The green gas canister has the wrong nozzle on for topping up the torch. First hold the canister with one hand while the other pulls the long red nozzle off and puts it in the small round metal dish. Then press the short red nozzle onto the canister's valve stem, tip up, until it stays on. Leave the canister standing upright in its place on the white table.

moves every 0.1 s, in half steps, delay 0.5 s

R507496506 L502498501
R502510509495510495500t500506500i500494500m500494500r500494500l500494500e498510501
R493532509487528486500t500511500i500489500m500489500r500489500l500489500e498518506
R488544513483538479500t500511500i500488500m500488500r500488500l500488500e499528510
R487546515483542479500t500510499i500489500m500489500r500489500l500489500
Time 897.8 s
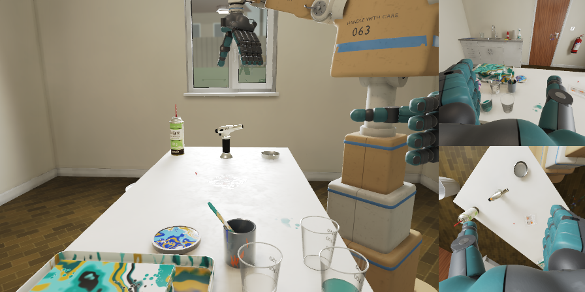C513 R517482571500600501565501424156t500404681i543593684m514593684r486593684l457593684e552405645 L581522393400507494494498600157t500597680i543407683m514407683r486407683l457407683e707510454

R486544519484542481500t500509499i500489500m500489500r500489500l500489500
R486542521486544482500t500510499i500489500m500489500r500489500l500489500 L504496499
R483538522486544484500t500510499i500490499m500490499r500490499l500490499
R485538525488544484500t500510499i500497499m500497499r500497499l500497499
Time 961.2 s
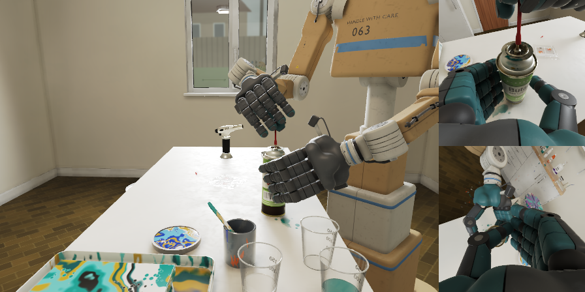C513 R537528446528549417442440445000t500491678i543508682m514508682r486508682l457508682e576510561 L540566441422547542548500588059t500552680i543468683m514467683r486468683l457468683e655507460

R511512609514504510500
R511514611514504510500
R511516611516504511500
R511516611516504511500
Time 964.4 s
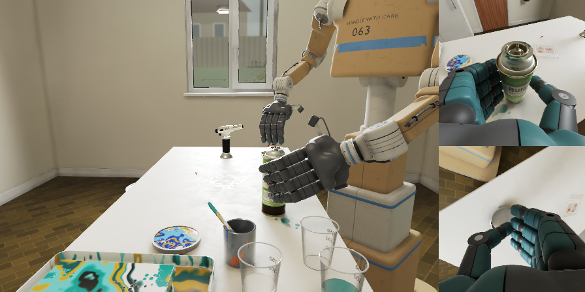C513 R560569589480591463451458424000t500491678i543508682m514508682r486508682l457508682e626473666 L540566442422547542548500588059t500552680i543468683m514467683r486468683l457468683e655506459

R501494498
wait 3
R502500499
R503504497
R502506494
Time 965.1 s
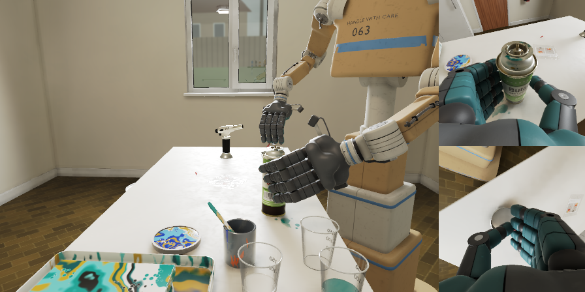C513 R560569588480591464451458424000t500491678i543508682m514508682r486508682l457508682e626473666 L540566442422547542548500588059t500552680i543468683m514467683r486468683l457468683e654506460

R502508494
R503508497
R503508497
R503508497t500517492r500486493
R501508496
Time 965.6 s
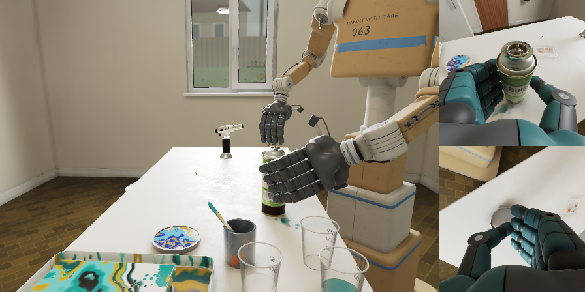C513 R560569588480591464451458423000t500491678i543508682m514508682r486508682l457508682e626474666 L540566442422547542548500588059t500552680i543468683m514467683r486468683l457468683e655506459

R501508496
R503508497
R502508499
R502506499
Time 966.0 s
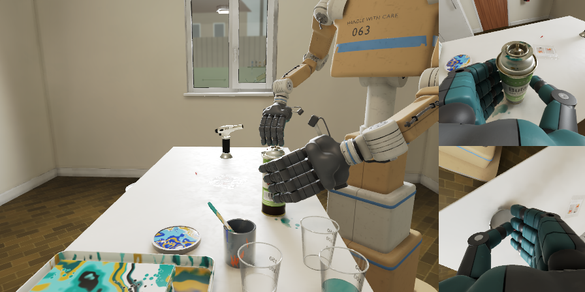C513 R560572587480591464451458424000t500491678i543508682m514508682r486508682l457508682e628477664 L540566442422547542548500588059t500552680i543468683m514467683r486468683l457468683e655506459

R502508499
R502508499
R502508501
R502506501
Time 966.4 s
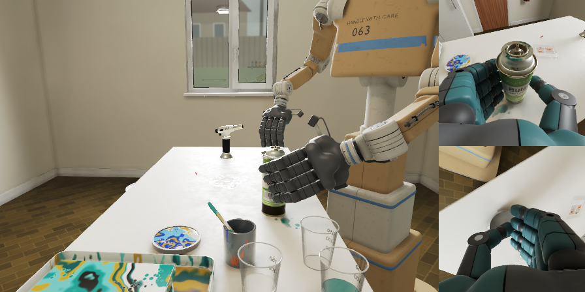C513 R560574586480591464451458424000t500491678i543508682m514508682r486508682l457508682e630480661 L540566442422547542548500588059t500552680i543468683m514467683r486468683l457468683e655506460

R502504501
R502504499
R502504499
R502506501
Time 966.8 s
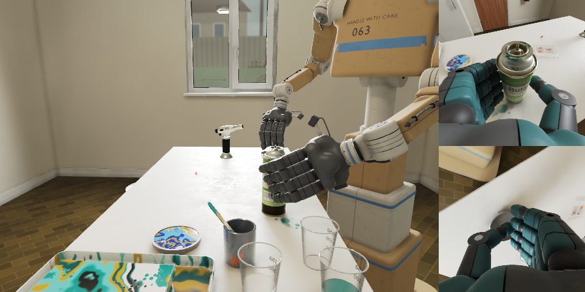C513 R560577586480591464451458424000t500491678i543508682m514508682r486508682l457508682e631482660 L540566442422547542548500588059t500552680i543468683m514467683r486468683l457468683e655506460

hold
R502496501 L502496501
hold
hold
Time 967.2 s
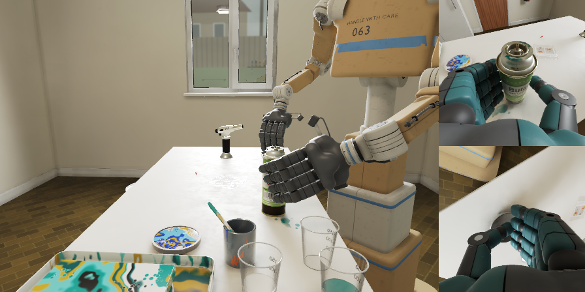C513 R560579586480591464451458424000t500491678i543508682m514508682r486508682l457508682e632483659 L540566442422547542548500588059t500552680i543468683m514467683r486468683l457468683e655506460

hold
hold
hold
Rt500513494i500494497m500494497r500489494l500494497
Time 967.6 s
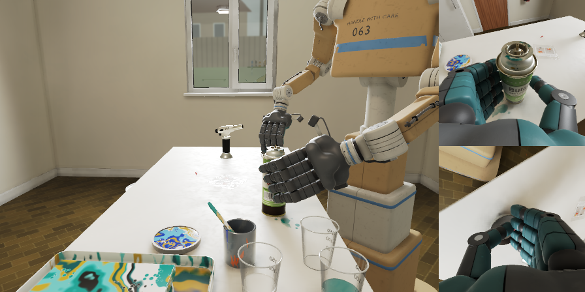C513 R560579586479591464451459423000t500491678i543508682m514508682r486508682l457508682e632484658 L540566442422547542548500588059t500552680i543468683m514467683r486468683l457468683e654506460

Rt500504498i500498499m500498499r500496498l500498499
R502496501t500499500i500501500m500501500r500501500l500501500
Rt500499500i500501500m500501500r500501500l500501500
Rt500498500i500502500m500502500r500502500l500502500
Rt500498500i500502500m500502500r500502500l500502500
Rt500494500i500506500m500506500r500506500l500506500
Rt500489501i500508500m500508500r500510500l500508500
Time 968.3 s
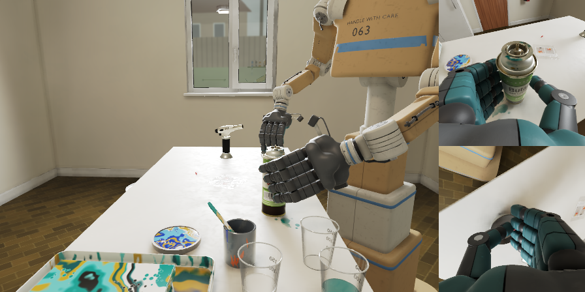C513 R560579586480591464451459423000t500490678i543508682m514508682r486508683l457508682e632484658 L540566442422547542548500588059t500552680i543468683m514467683r486468683l457468683e655506460

Rt500488501r500510500
Rt500492502i500505501m500505501r500506501l500505501
Rt500496501r500503501
hold
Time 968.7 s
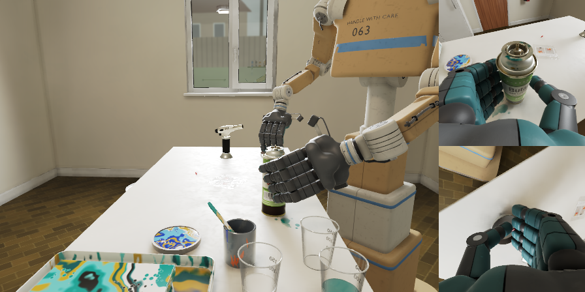C513 R560579586480591464451459424000t500487679i543511683m514511683r486511683l457511683e632484658 L540566442422547542548500588059t500552680i543468683m514467683r486468683l457468683e655506460

hold
hold
hold
hold
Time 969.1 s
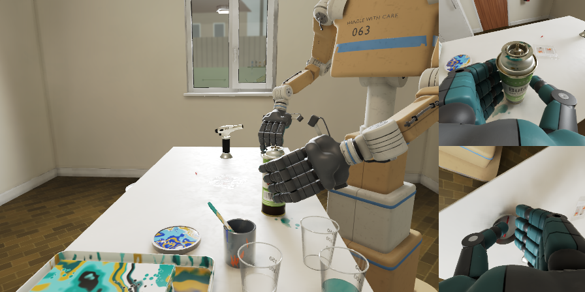C513 R560579586480591464451458424016t500477680i543519684m514519684r486519684l457519684e632484658 L540566442422547542548500588059t500552680i543468683m514467683r486468683l457468683e655506460

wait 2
R504470499
R502446499
R492438490502504501500
R482444476501506502500
R465460453501510504500
R452476435502514507500
R443484422502518509500
R439486419502518507500
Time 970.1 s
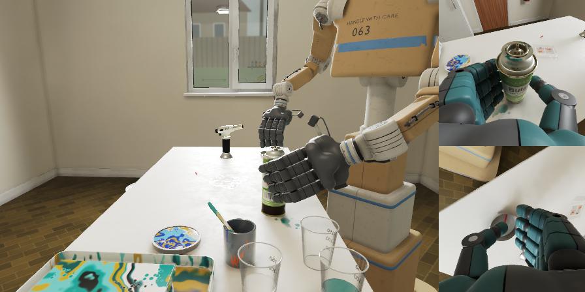C513 R560573586480591464451458424016t500477680i543520684m514520684r486520684l457520684e629479662 L540566442422547542548500588059t500552680i543468683m514467683r486468683l457468683e655506460

R439486419502518507500
R438486423502518509500
R432492429502520509500
R424498437502520509500
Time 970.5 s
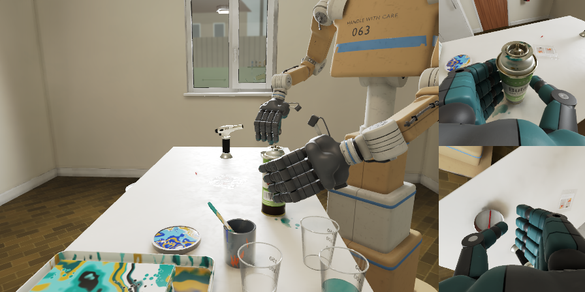C513 R553565577475591466446458427016t500477680i543520684m514520684r486520684l457520684e624485658 L540566442422547542548500588059t500552680i543468683m514467683r486468683l457468683e655506460

R418508450502518509500
R413516463502518509500
R409520475502518509500
R406522478502516509500
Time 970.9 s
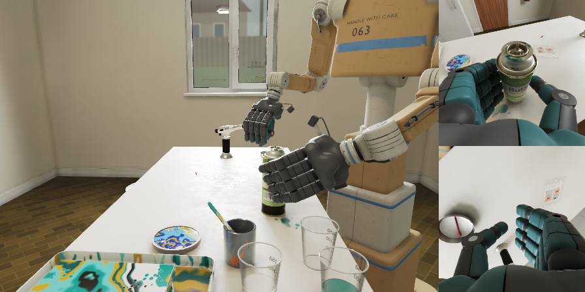C513 R539563560466590472439456434016t500477680i543520684m514520684r486520684l457520684e621506637 L540566442422547542548500588059t500552680i543468683m514467683r486468683l457468683e655506460

R406522480502516509500
R408522481502518509500
R408522481502518509500
R408522481502516509500
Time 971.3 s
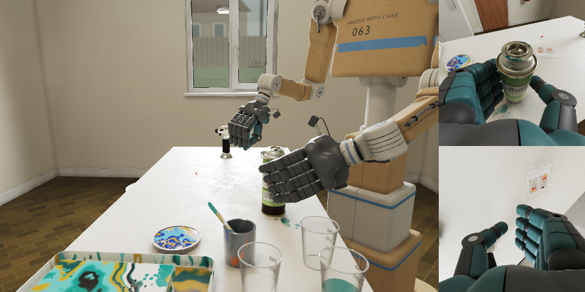C513 R520565549457588478433453443016t500477680i543520684m514520684r486520684l457520684e610515619 L540566442422547542548500588059t500552680i543468683m514467683r486468683l457468683e655507460

R414522482502514509500
R424524483502514509500
R448528486
R472530488501502504500
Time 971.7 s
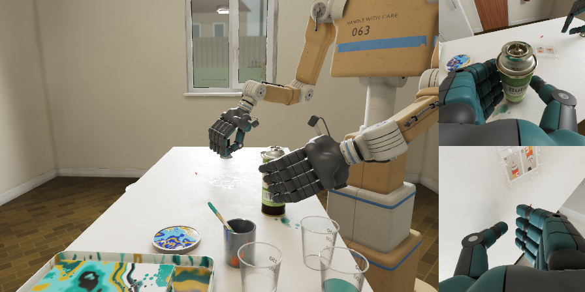C513 R499570544451586485428451452016t500477680i543520684m514520684r486520684l457520684e595517608 L540566442422547542548500588059t500552680i543468683m514467683r486468683l457468683e655507460

R492520498
R499504502499500502500
hold
R503498503
